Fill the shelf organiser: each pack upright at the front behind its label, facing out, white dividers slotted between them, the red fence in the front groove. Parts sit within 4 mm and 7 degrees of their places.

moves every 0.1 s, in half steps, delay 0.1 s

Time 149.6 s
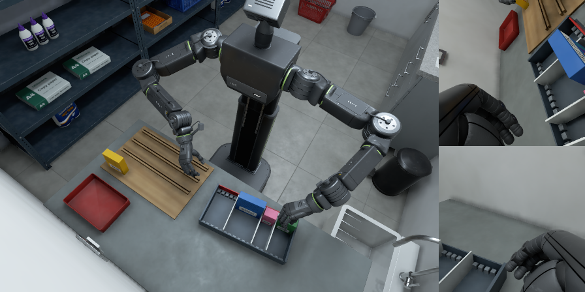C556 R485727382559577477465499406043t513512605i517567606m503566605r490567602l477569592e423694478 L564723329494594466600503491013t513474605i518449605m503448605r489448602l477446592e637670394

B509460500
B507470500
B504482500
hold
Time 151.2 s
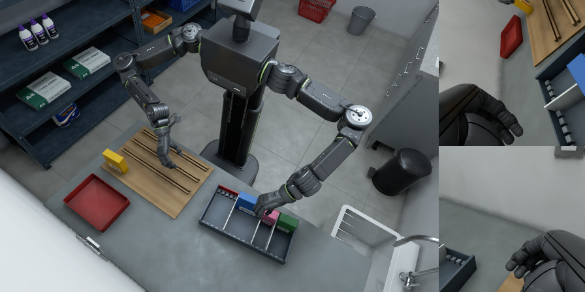C556 R466726389559578477465499406046t512510605i518568606m503569606r490569602l477571592e408692487 L549723334494594466600504492013t513474605i518449605m503448605r489448602l477446592e624670399

R376494529500506500500
R366498531500506500500
R359502531500506500500e482464563
R357506530500506500500
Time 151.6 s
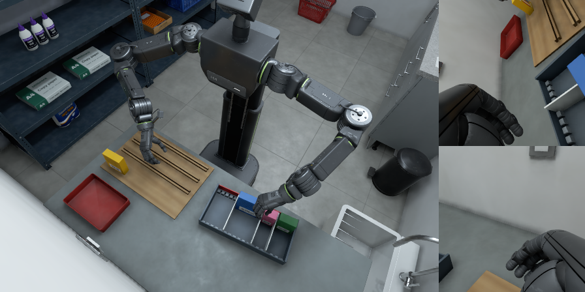C556 R447726393558578475462499408046t512510605i518569606m503569605r490569602l477571592e404687498 L549723335494594466600504491013t513474605i518449605m503448605r489448602l477446592e624670399

R357510530500508500500
R359516531500508500500
R361524532500508500500
R363532531500506500500
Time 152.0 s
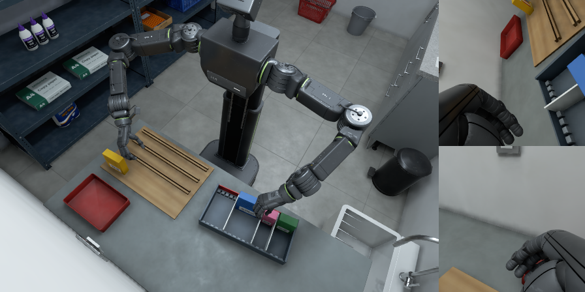C556 R426727397557578474459500409046t512510605i518569606m503569605r490569602l477571592e403685504 L549723335494594466600504491013t513474605i518449605m503448605r489448602l477446592e624670399

R373540530500506500500
R389550525
R420554519500504500500
R448554513
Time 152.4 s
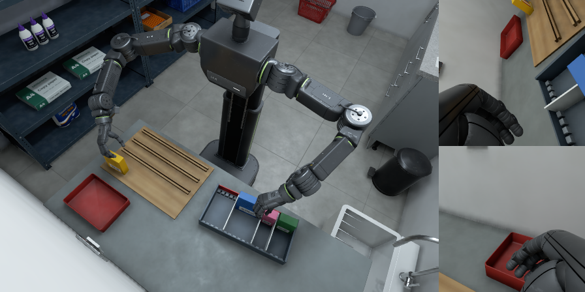C556 R405733401557577472456500410046t512510605i518569606m503569605r490569602l477571592e404688507 L549723335494594466600504491013t513474605i518449605m503448605r489448602l477446592e624670399

R473538508
hold
hold
hold
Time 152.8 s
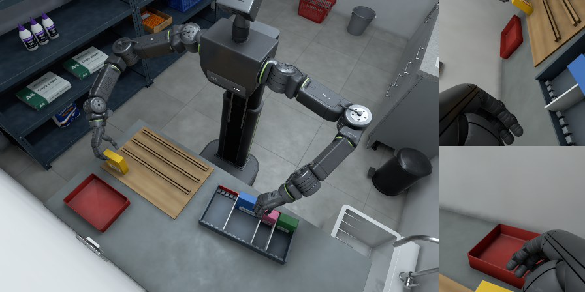C556 R398741403557577471455500411046t512510605i518569606m503569605r490569602l477571592e405692506 L549723335494594466600504491013t513474605i518449605m503448605r489448602l477446592e624670399

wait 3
R502498501
hold
hold
R502512501
R502528501501502503500
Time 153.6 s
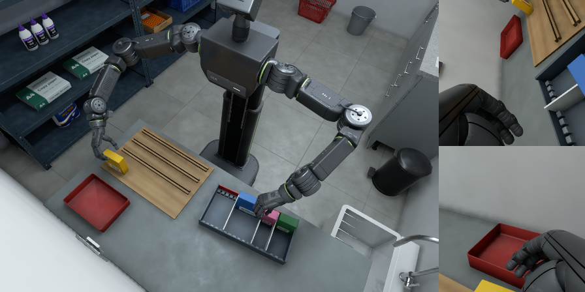C556 R398741403556577471455500411046t512510605i518569606m503569605r490569602l477571592e405692506 L549723335494594466600504491013t513474605i518449605m503448605r489448602l477446592e624670399

R502542501
R500546500
R502542501
R502534501e505514487
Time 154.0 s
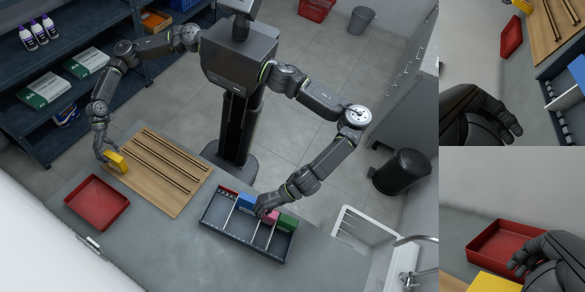C556 R398746402555578471454500411046t512510605i518569606m503569605r490569602l477571592e406694505 L549723335494594466600504491013t513474605i518449605m503448605r489448602l477446592e624670399

R501520503
hold
hold
Rt500503500i500497500m500497500r500497500l500497500
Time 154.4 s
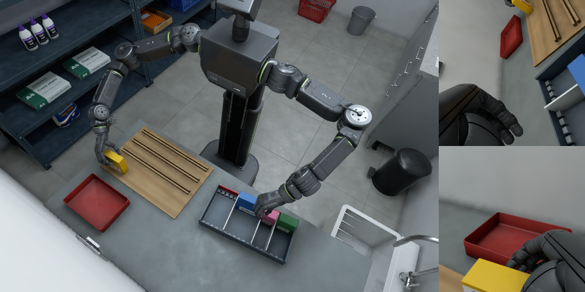C556 R398751402555578471454500411046t512510605i518569606m503569605r490569602l477571592e406696504 L549723335494594466600504491013t513474605i518449605m503448605r489448602l477446592e624670399

Rt500505500i500495500m500495500r500495500l500495500
Rl500495500
Rt500505500i500495500m500495500r500495500l500495500
Rt500504500i500494500m500495500r500495500l500495500
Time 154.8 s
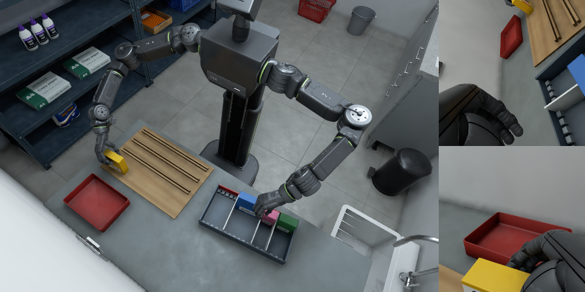C556 R398751402555578471454500411038t513514605i517564606m503564605r490565602l477567592e406696504 L549723335494594466600504491013t513474605i518449605m503448605r489448602l477446592e624670399

Rt500504500i500494500m500495500r500495500l500495500
Rt500505500i500494500m500495500r500495500l500495500
Rt500500499i500493500m500495500r500495500l500495500
Ri500499499m500497500r500495500l500495500
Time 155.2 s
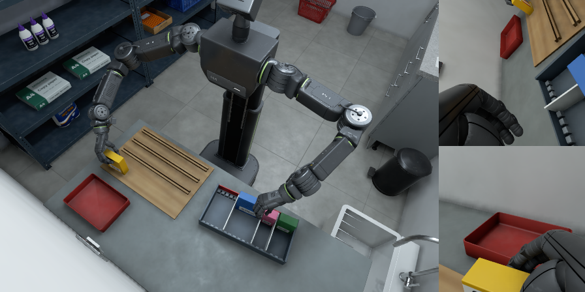C556 R398751402555578471454500411030t513517605i518559606m503559605r490559602l477561592e406696504 L549723335494594466600504491013t513474605i518449605m503448605r489448602l477446592e624670399

Rt501508498i500496498m500499499r500494500l500494500
Rt501517497i500495498
Rt502521495i500492498m500499499r500497499
Rm500498499r500496499l500499500
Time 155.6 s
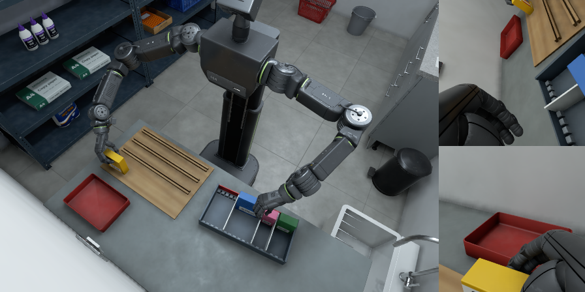C556 R398751402555578471454500411028t513518604i518558605m503558605r490556603l477555592e406696504 L549723335494594466600504491013t513474605i518449605m503448605r489448602l477446592e624670399

R501496503t501518496i500491498m500497499
R501492503t500517496
R501480503t499517496i499490498
R504466502
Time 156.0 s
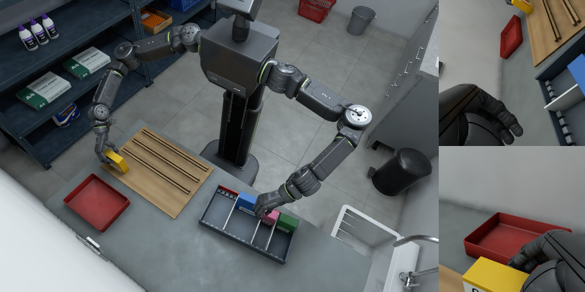C556 R398750402555578471454500411027t514518604i518558605m503558605r489556603l477555592e406696504 L549723335494594466600504491013t513474605i518449605m503448605r489448602l477446592e624670399

R514442499
R528420494
R555406486498498499500
R577402480
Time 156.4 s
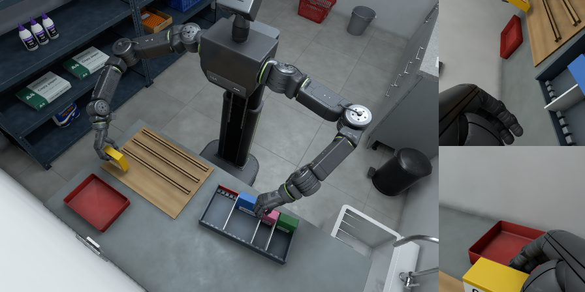C556 R401741402555578471454500411027t513518604i517558606m503558605r489556603l477555592e405692506 L549723335494594466600504491013t513474605i518449605m503448605r489448602l477446592e624670399

R601410472500496500500e490456488
R614420468500496500500e493460476
R625432465e495468466
R630442465499496497500t498517496r501495498e499480459
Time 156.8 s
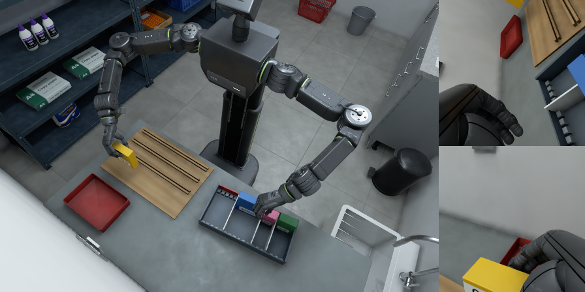C556 R419726396555578472455500410027t513518604i517558606m503558605r489556603l477555592e403683504 L549723335494594466600504491013t513474605i518449605m503448605r489448602l477446592e624670399

R634450465499496497500e503490447
R635456463499496497500e507494436
R638462462500496500500
R638468462500496500500m500498500r500496499l501499500
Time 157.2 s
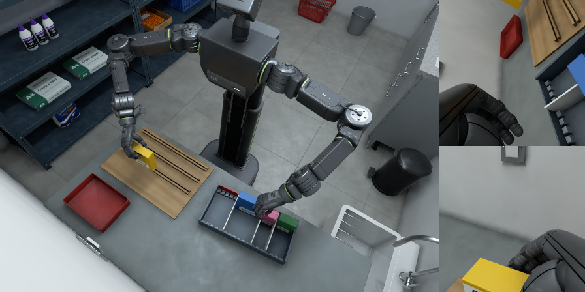C556 R438719390557578473457500410027t513518604i517557606m503558605r490556603l477555592e403682498 L549723335494594466600504491013t513474605i518449605m503448605r489448602l477446592e624670399

R638472462498496499500
R638474462498496499500
R640478463499496497500e536510403
R640480463501496498500
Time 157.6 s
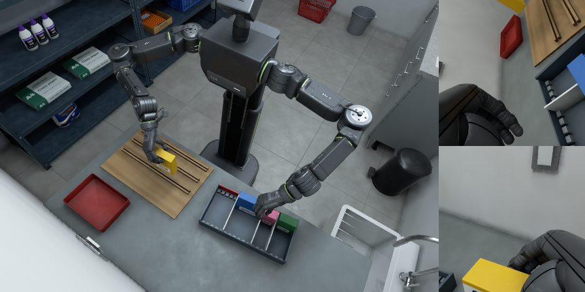C556 R460715384557578474459500409027t512518604i517557606m503558605r489556603l477555592e406683485 L549723334494594466600504492013t513474605i518449605m503448605r489448602l477446592e624670399

R640484463500496500500
R640486463500496500500
R640488463498496499500e570510399
R638490462498496499500e580510400
